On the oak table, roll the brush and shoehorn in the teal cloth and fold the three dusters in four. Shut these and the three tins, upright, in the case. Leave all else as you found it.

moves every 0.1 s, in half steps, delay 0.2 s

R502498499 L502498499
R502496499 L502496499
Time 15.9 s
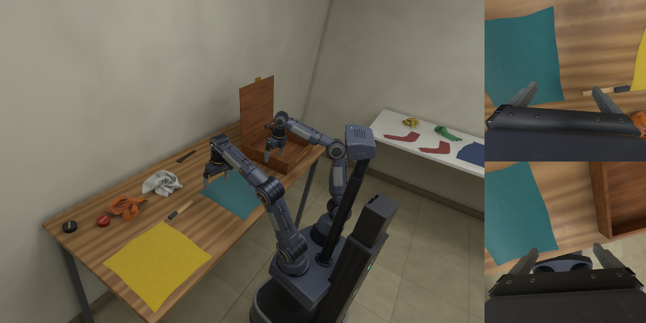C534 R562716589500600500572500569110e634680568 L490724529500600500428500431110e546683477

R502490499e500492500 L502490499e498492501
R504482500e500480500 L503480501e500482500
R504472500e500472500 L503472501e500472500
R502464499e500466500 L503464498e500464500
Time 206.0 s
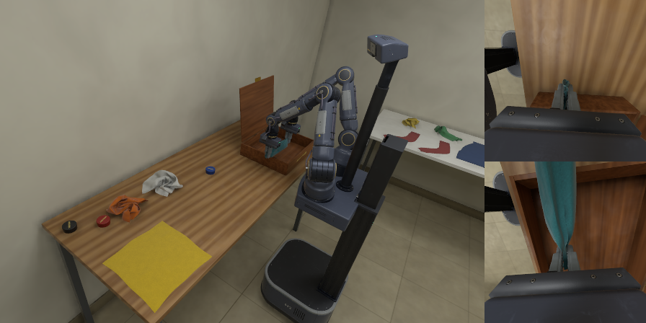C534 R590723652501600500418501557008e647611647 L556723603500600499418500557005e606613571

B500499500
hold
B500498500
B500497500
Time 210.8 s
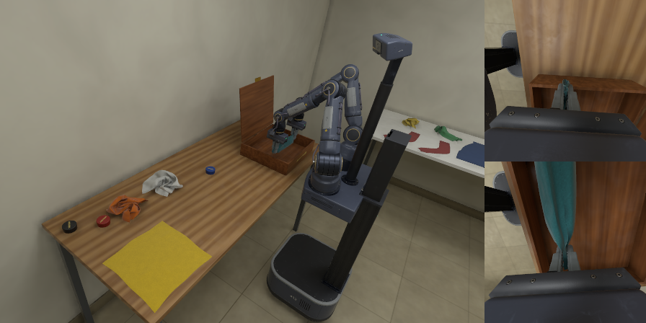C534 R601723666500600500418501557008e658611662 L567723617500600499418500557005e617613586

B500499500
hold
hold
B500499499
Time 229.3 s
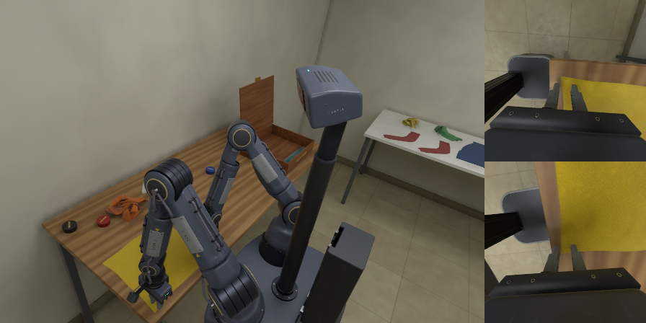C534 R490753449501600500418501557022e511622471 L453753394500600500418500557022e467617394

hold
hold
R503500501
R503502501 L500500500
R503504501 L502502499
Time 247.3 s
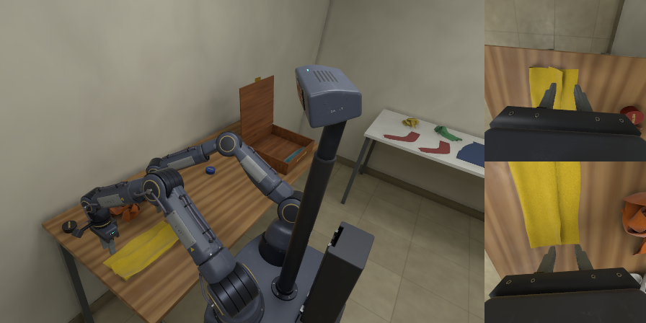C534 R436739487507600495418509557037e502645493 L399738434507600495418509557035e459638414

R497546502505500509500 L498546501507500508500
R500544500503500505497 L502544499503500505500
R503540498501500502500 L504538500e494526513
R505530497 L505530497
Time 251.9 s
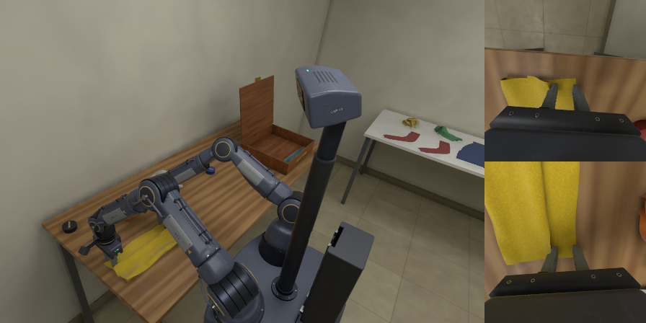C534 R436756487500600500418500557028e499651493 L399755434500600500418500557029e455644415

R502508499 L502508499
hold
R502508499500500500494 L502506499500500500494
R502506499
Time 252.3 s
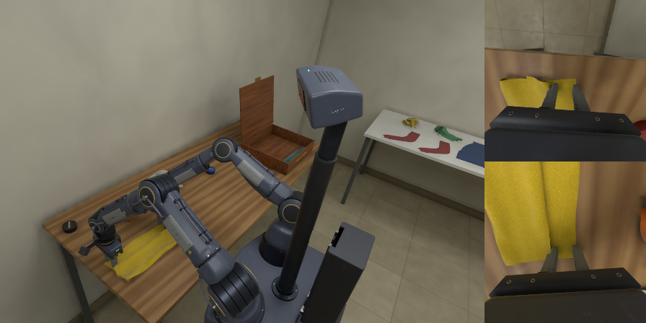C534 R436756487500600500418500557028e499651493 L399756434500600500418499557029e455645415

hold
hold
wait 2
R504504500500500500494 L503506498500500500494
hold
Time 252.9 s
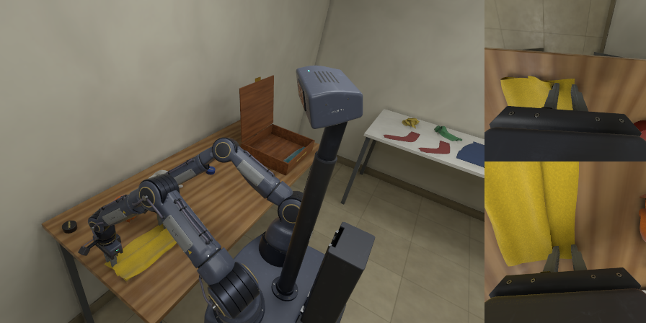C534 R435756487500600500418500557023e499651493 L399756434500600500418500557023e455645415

R503506501
hold
R504506500500500500494 L502504499500500500494
hold
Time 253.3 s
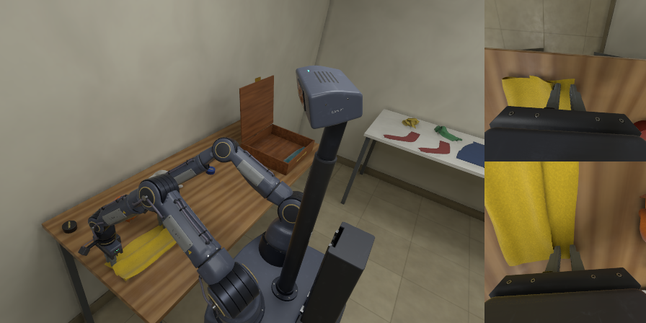C534 R435756487500600500418500557017e499651493 L399756434500600500418500557018e455645415

L503506498500500500497
hold
R504506500499500498496 L503506498500500500497
hold
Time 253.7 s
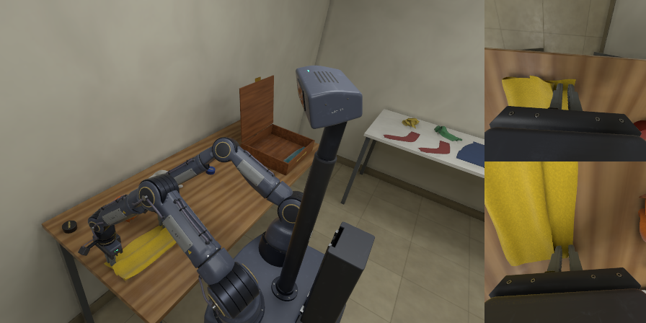C534 R435756487499600500418499557013e499651493 L399756434500600500418499557010e455645415

L503506498500500500504
hold
R504506500500500500497 L503506498500500500497
R504506500500500500497
R504506500500500500497 L503506498499500498497
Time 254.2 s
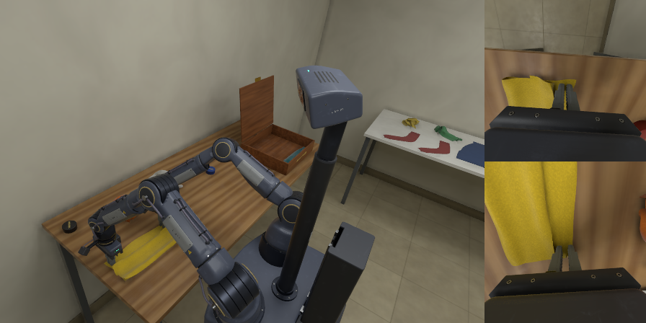C534 R435756487500600500418500557011e499651493 L399756434499600501418499557004e455645415

hold
L503506498500500500500
hold
hold
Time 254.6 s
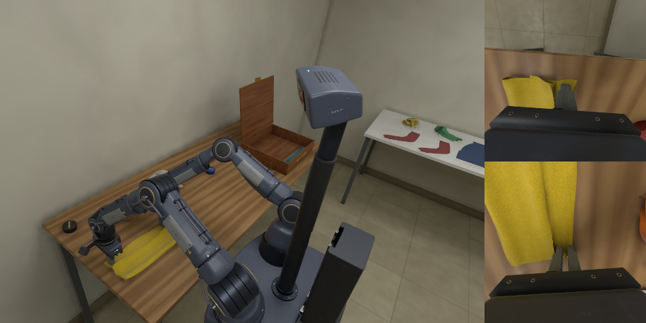C534 R435756487499600500418500557009e499651493 L399756434500600500418500557000e455645415

hold
hold
hold
hold
hold
hold
R504508500
hold
R504506500
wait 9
R504508500
hold
R504506500
hold
hold
hold
hold
hold
hold
hold
hold
R504508500
hold
R504506500
hold
hold
hold
hold
hold
hold
hold
R504508500
hold
R504506500
hold
L503508498
hold
L503506498
hold
hold
hold
R503504501501500497500 L502502499499500498500
R501500502500500496500 L502498499498500497500
R500496504498500497497 L502494499495500496500
R500492504498500497500 L502490499
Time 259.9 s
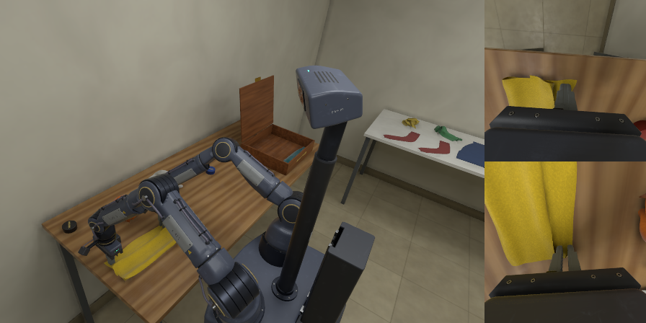C534 R435756487500600500418500557009e499651493 L399756434500600500418500557000e455645415

L503492501499500498500
hold
R502498499500500500497
hold
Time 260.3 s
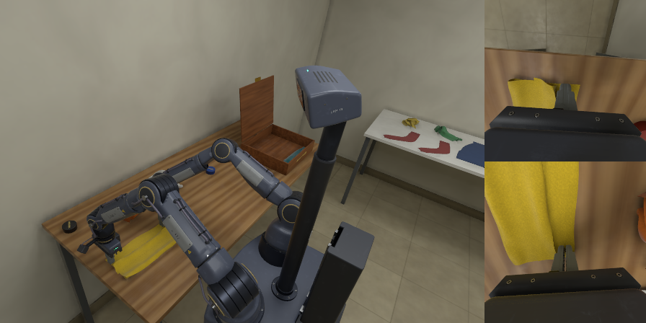C534 R435755488503600499418503557002e499652493 L399755434502600498418503557000e455645415

hold
R502498499500500500504 L500498507500500500515
L498498513
L497498515
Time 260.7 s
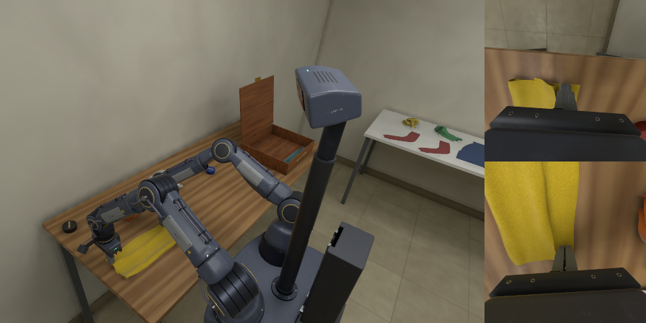C534 R435755487503600499418503557001e499652493 L399755434502600498418503557000e455645415

L499498514
L501498509
L501498506500500500500
L502504503
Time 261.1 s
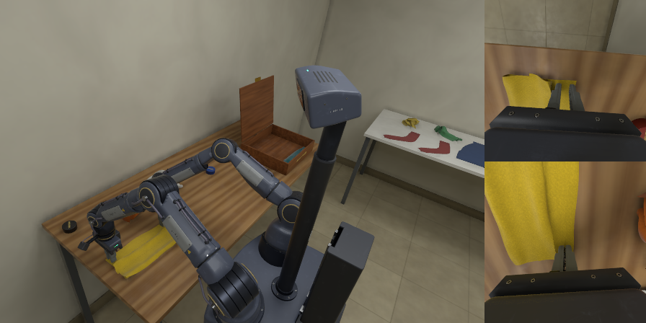C534 R435755487503600499418503557002e499652493 L398755437503600498418503557015e455647417

L504508502
L503508501
L502502499
hold
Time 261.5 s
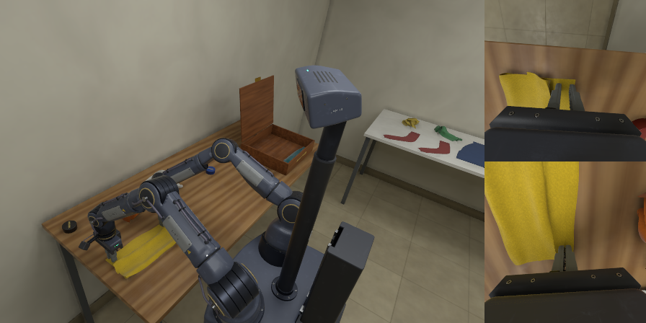C534 R435755487503600499418503557002e499652493 L398756438503600498418503557015e454648417

hold
L505500497499500498507
L509502495497500499514
L509502495
L510502494500500500521
L509502495
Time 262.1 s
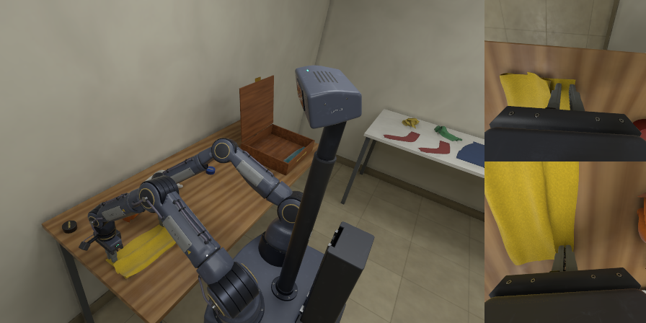C534 R435755487503600499418503557002e499652493 L399756437503600497418504557020e455648417

L509502495500500500507
L510502494
L509502492
hold
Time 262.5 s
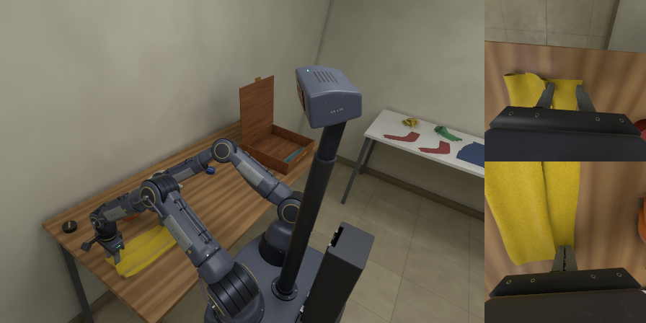C534 R435755487503600499418503557002e499652493 L400756437503600498418503557043e455647417

hold
hold
L503502498500500500500
L503502498501500502500
L503502498501500502500
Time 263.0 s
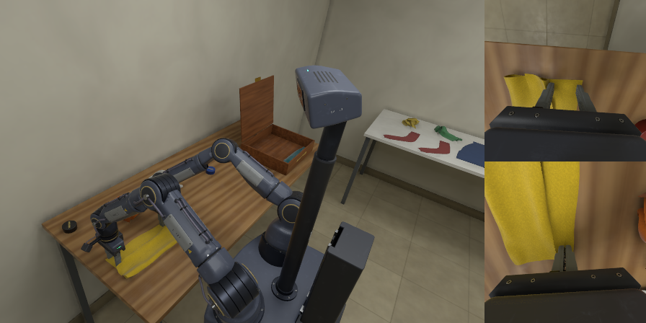C534 R435755487503600499418503557002e499652493 L400756436502600498418503557043e456646417

L503502498503500501500
L503502498503500501500
hold
hold
